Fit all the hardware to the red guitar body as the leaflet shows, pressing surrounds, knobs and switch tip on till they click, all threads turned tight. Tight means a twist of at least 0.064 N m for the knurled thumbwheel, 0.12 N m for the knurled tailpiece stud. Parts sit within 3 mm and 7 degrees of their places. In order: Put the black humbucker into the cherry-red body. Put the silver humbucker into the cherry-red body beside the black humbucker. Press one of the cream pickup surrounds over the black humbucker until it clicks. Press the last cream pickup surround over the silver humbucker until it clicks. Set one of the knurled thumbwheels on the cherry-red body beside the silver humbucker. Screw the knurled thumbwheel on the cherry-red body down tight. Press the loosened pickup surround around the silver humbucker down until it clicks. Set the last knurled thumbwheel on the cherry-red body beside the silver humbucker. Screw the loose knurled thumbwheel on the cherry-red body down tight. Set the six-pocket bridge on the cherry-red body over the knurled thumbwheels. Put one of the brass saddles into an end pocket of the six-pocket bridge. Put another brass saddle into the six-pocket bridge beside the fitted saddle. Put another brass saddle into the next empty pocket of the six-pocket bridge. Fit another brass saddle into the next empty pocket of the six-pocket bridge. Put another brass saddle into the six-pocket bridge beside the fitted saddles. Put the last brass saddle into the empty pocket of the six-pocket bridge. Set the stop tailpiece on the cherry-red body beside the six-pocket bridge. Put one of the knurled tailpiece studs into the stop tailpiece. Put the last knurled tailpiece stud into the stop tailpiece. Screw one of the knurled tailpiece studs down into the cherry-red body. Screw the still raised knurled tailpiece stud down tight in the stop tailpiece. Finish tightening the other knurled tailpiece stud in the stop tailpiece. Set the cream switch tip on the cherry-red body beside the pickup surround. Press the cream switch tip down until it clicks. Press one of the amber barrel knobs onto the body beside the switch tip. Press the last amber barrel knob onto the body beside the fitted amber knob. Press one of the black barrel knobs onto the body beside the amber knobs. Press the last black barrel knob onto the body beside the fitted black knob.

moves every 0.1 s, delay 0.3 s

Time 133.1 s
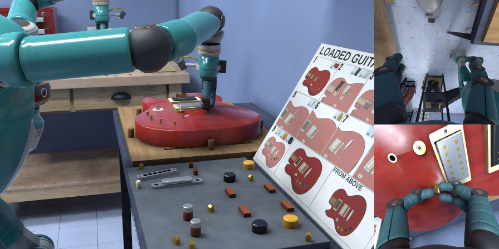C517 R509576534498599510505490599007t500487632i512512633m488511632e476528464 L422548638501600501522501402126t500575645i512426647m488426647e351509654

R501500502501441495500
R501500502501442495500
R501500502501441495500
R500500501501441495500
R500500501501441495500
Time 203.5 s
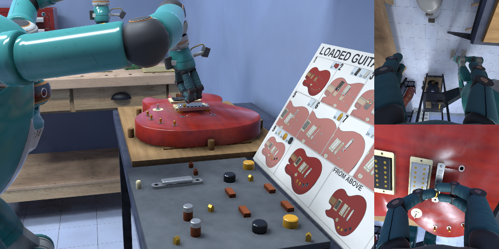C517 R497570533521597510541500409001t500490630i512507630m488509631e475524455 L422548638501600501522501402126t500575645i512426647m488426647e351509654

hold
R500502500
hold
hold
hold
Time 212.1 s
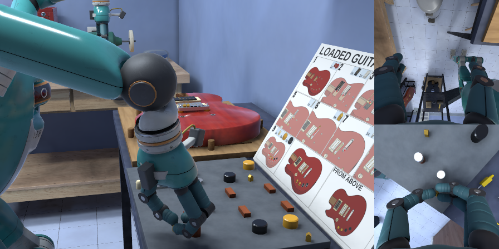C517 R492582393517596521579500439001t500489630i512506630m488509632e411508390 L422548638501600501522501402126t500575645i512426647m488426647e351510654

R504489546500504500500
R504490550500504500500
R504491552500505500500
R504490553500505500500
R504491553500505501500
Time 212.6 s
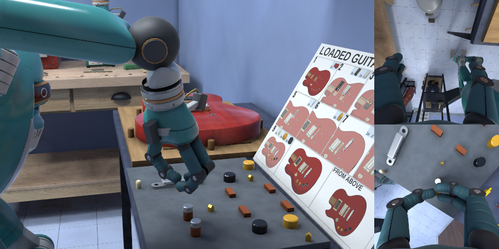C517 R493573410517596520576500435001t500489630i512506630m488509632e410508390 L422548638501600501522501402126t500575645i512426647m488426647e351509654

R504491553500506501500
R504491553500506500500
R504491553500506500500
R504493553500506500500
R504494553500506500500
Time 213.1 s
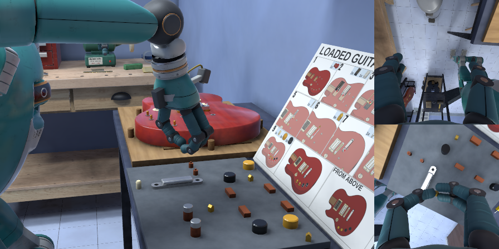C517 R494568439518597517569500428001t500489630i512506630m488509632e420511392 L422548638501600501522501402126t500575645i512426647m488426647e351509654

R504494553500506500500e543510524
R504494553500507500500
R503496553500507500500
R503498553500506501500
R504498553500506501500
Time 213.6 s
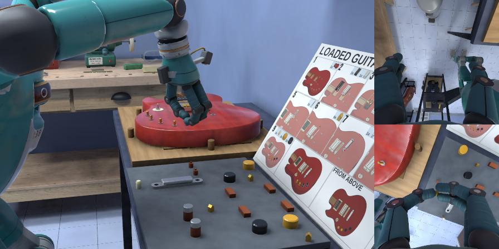C517 R496565468519597515561500421001t500489630i512506630m488509632e441518400 L422548638501600501522501402126t500575645i512426647m488426647e351509654

R503498553500506500500
R503499553500505500500
R503500553500505500500
R503502553500505500500e522497550
R503504552500505500500e518499550
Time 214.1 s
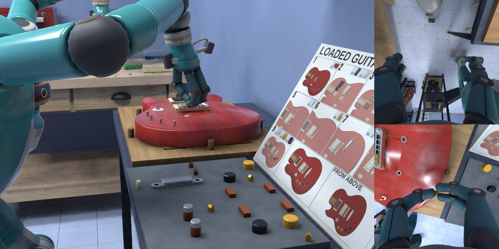C517 R498563497520597512551500414001t500489630i512506630m488509632e462522421 L422548638501600501522501402126t500575645i512426647m488426647e351509654

R503506548500504499500e514502547
R502510540500503499500e509502538
R502511529500502500500e506505529
R501512517e503506515
R501511508e502507508
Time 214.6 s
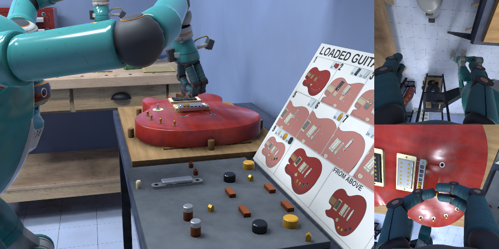C517 R499565525520597510543500410001t500489630i512506630m488509632e474523448 L422549638501600501522501402126t500575645i512426647m488426647e351509654

R500507502e501505502
R500505500e500502499
hold
hold
hold
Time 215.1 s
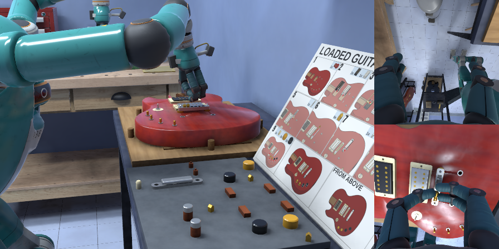C517 R500570534520598509541500409001t500489630i512506630m488509632e475525457 L422549638501600501522501402126t500575645i512426647m488426647e351510654

hold
R500501500497499500500
R500502500493498500500
R500502500493498499500
R500502500495498499500
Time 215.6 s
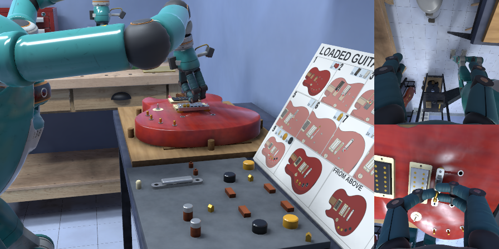C517 R500571534520598509541500409001t500489630i512506630m488509632e475525457 L422548638501600501522501402126t500575645i512426647m488426647e351509654

R500503500t500501500m500496498
R500503500
R500502500
R500501500
R500501500
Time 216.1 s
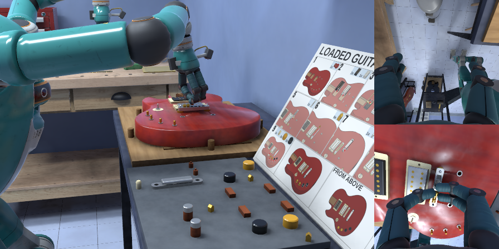C517 R500572534521598501544491411001t500489630i512506630m488508632e476524461 L422548638501600501522501402126t500575645i512426647m488426647e351509654

hold
hold
hold
R499501500
R499502500
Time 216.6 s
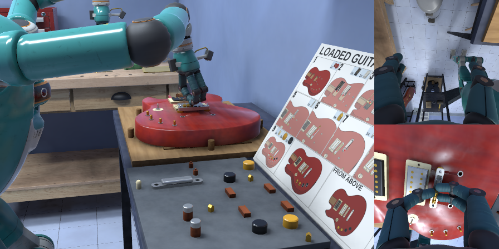C517 R500573534521598501544491411001t500489631i512506630m488508631e476525461 L422548638501600501522501402126t500575645i512426647m488426647e351509654

R500503500
R500503500
hold
hold
hold
R500497501
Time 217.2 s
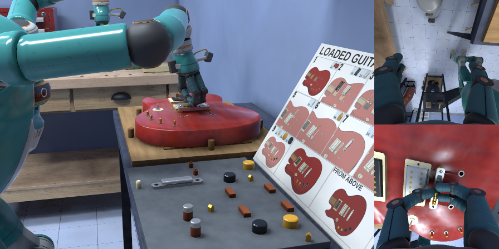C517 R500574534521598501544491411001t500489631i512506630m488508631e476525461 L422548638501600501522501402126t500575645i512426647m488426647e351509654

R500495501
R500495500
R500497500
hold
hold
hold
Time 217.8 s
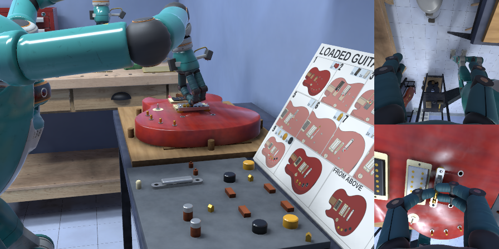C517 R500572534521598501544491411001t500489631i512506630m488508631e476525461 L422548638501600501522501402126t500575645i512426647m488426647e351509654

R500501499507499503500t500503498m500498499
R501503498513498505500
R501502497510498504500
hold
R500500501501500500500
hold
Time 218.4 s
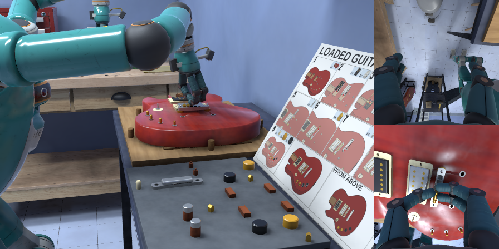C517 R500573534517598510546502411001t500489630i512506630m488508632e475527456 L422549638501600501522501402126t500575645i512426647m488426647e351509654

hold
hold
R500501500
R499502500
R499503500
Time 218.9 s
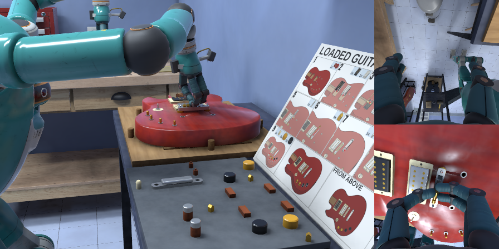C517 R500573534516598514546505411001t500489630i512506630m488508632e475528454 L422548638501600501522501402126t500575645i512426647m488426647e351509654

R500503500
hold
R500501500
hold
hold
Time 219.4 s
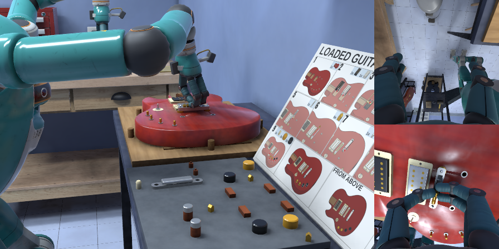C517 R500574534516598514546505411001t500489630i512506630m488508632e475528454 L422548638501600501522501402126t500575645i512426647m488426647e351509654

Rt500501499m500499499
Rt500501500m500500501
Rt500498500i500502500m500502500
Rt500497500i500503500m500503500
Rt500495500i500505500m500505500
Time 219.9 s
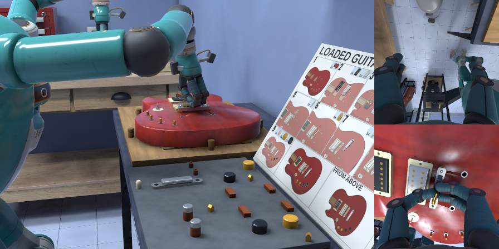C517 R500574534516598514546505411001t500489630i512506630m488508631e475528454 L422548638501600501522501402126t500575645i512426647m488426647e351509654

Ri500506500m500507500
hold
Ri500503501m500502500
Rt500500499i500502501
hold
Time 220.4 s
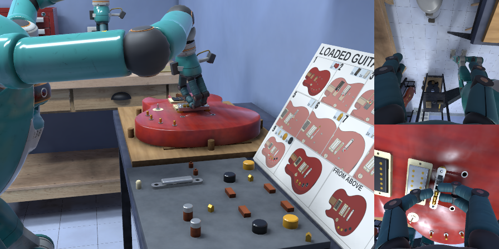C517 R500574534516598514546505411010t500485630i512511630m488513631e475528454 L422548638501600501522501402126t500575645i512426647m488426647e351509654

R500496499
R501488498
R503482493500502500500
R505482484500506500500
R508486472500510500500
R511490462500513499500
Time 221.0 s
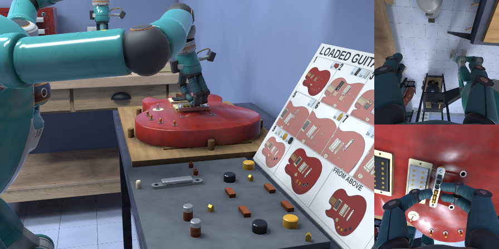C517 R500572533516598514546505411013t500484629i512514630m488515631e475527454 L422548638501600501522501402126t500575645i512426647m488426647e351509654

R514493455499517499500
R515495451499520499500
R515497450499521499500
R515499450499522498500
R515502451499522498500
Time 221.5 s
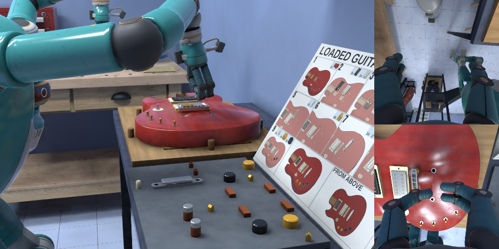C517 R505565517519598510527505404013t500484629i512514630m488515631e472524442 L422548638501600501522501402126t500575645i512426647m488426647e351509654

R515504452498522499500
R515507453498522499500e487496478
R514511452498522499500
R514513452499522499500
R515516452499521499500
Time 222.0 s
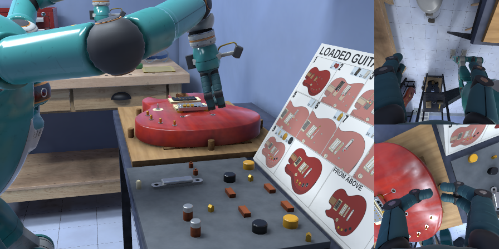C517 R513565490524597500486503401013t500484629i512514630m488515631e465523426 L422548638501600501522501402126t500575645i512426647m488426647e351509654

R515517452498520499500
R515518452498519500500
R513518456498516500500
R511520463499513499500
R508519475499509499500
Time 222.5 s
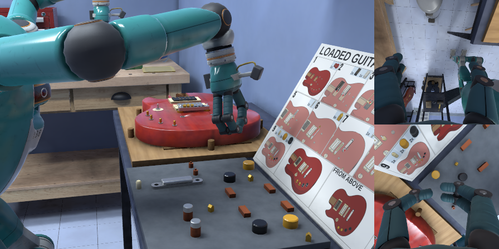C517 R522572463522597488448501414013t500484629i512514630m488515631e459524416 L422548638501600501522501402126t500575645i512426647m488426647e351509654

R504517486
R501514495500501500500
R500509499
R500505500
hold
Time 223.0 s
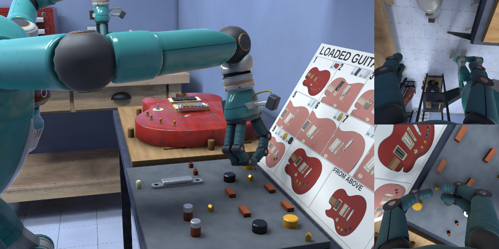C517 R527582446519596482432500427013t500484629i512514630m488515631e457527412 L422548638501600501522501402126t500575645i512426647m488426647e351509654

hold
hold
R500504501
R500508501
R500508500
R501505500
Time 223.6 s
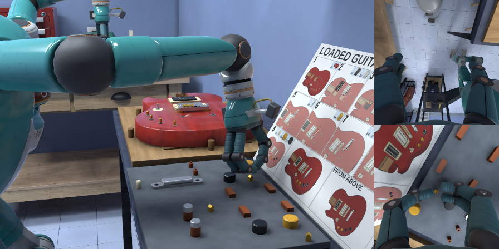C517 R527585446519596482431500427013t500484629i512514630m488515631e456528412 L422548638501600501522501402126t500575645i512426647m488426647e351509654

R500503500
R500502500
hold
R500501500
hold
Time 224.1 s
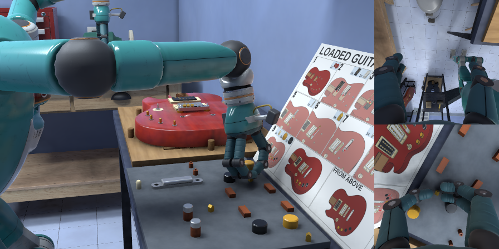C517 R527588446519596482431500427013t500484629i512514630m488515631e457529412 L422548638501600501522501402126t500575645i512426647m488426647e351509654

hold
Rt500504500i500496500m500495500
Rt500505500i500495500
Ri500495500m500494499
Rt500504500i500495500m500494499
Rt500503500i500495500m500495500
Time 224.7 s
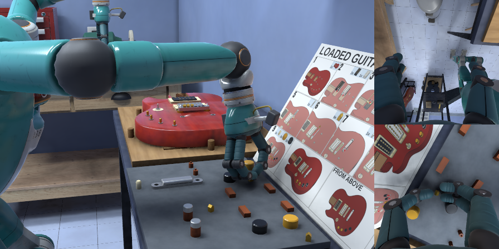C517 R527588446519596482431500427009t500486629i512513631m488513631e457529412 L422548638501600501522501402126t500575645i512426647m488426647e351509654

Rt500499500i500498500m500499500
Rt500500499i500500499m500499499
Rm500499498
Rt500502499i500499500m500498499
Ri500499500
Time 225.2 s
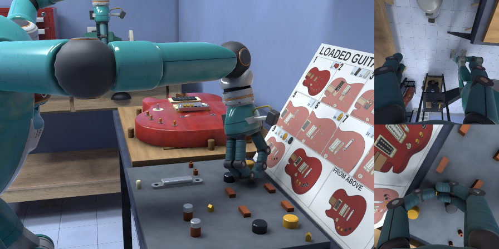C517 R527588446519596482431500427001t500489630i512506631m488508631e457529412 L422548638501600501522501402126t500575645i512426647m488426647e351509654

hold
R500499500
R500494500
R500488500
R500480502
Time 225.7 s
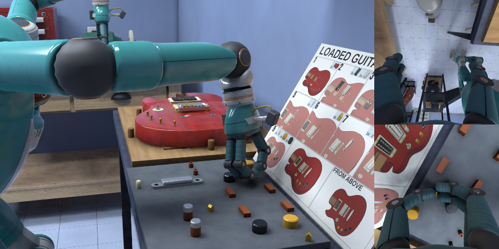C517 R527588446519596482431500427001t500489630i512506630m488508631e457529412 L422548638501600501522501402126t500575645i512426647m488426647e351509654

R499475506500498500500
R496474515500495500500
R493477524500493501500
R491481533500489501500e506490508
R489483541500485500500
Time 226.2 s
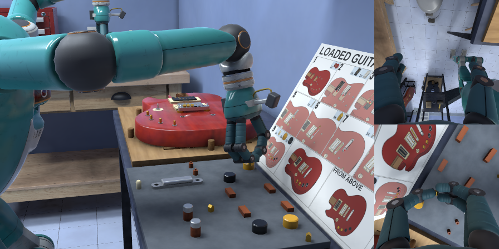C517 R527579448520596482433500426001t500489630i512506630m488508631e457527413 L422548638501600501522501402126t500575645i512426647m488426647e351509654

R487483546500482501500
R487483548501480501500
R487485548501479501500
R487487548501479501500
R487489548501479501500
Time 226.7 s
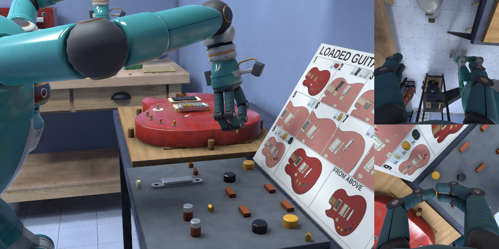C517 R521569469523597488455500411001t500489630i512506630m488508631e460523418 L422548638501600501522501402126t500575645i512426647m488426647e351510654

R487492547500478501500
R487495547500478501500
R487498548500478501500
R487500549500478501500
R487502549501479501500e511500531
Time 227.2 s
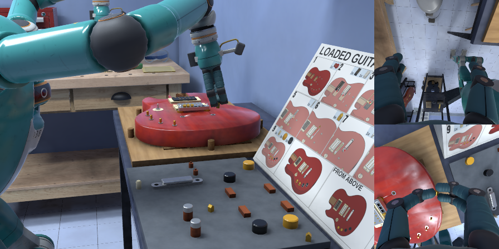C517 R513563495524597498494500400001t500489630i512506630m488508631e467522429 L422548638501600501522501402126t500575645i512426647m488426647e351510654

R487504549501480501500e510500533
R487505547500482501500
R489508540500486501500
R491510532500489500500
R494511521500493500500
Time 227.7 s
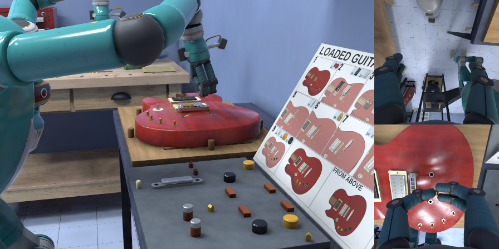C517 R506564522521597508533500406001t500489630i512506630m488508631e473522446 L422549638501600501522501402126t500575645i512426647m488426647e351510654

R497511511501496500500
R499510504
R499507501
R500503500
hold
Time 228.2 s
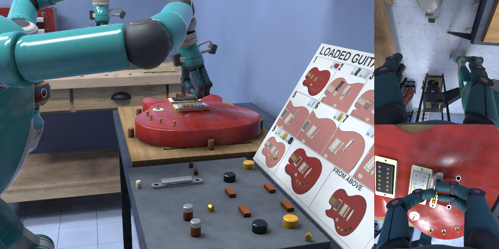C517 R502569534520597511547500412001t500489630i512506630m488508631e475525457 L422548638501600501522501402126t500575645i512426647m488426647e351510654

hold
hold
R500501499499504500500
R500502499499507500500
R500502499500507500500
R500502499500505500500
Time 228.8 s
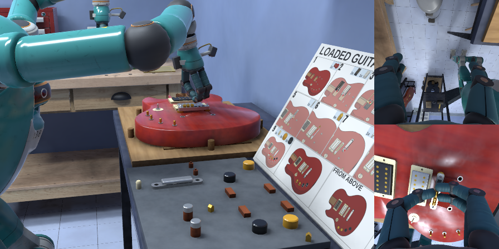C517 R502570534520597511547501412001t500489630i512506630m488508631e475526457 L422548638501600501522501402126t500575645i512426647m488426647e351510654

R500503499
R500503500500501500500
R500503500
hold
hold
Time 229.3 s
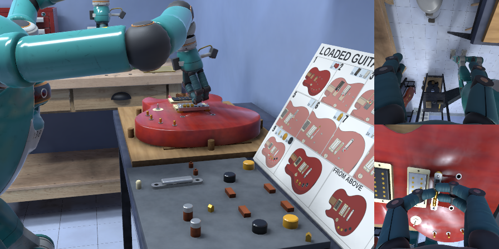C517 R502571534520598508538500408001t500489630i512506630m488508631e476526457 L422548638501600501522501402126t500575645i512426647m488426647e351510654

hold
R500501501
R500503501
R500504500
R500503500
hold
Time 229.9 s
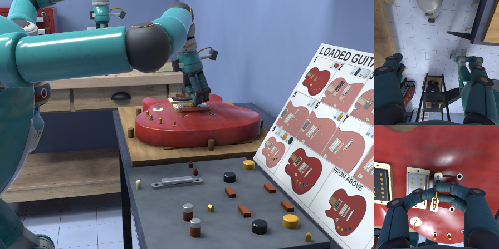C517 R502572534520598508538500407001t500489630i512506630m488508631e476527458 L422548638501600501522501402126t500575645i512426647m488426647e351510654

hold
hold
Rt500501500m500498499
Rt500501500m500499500
Rt500498500i500502500m500502500
Rt500497500i500503500m500503500
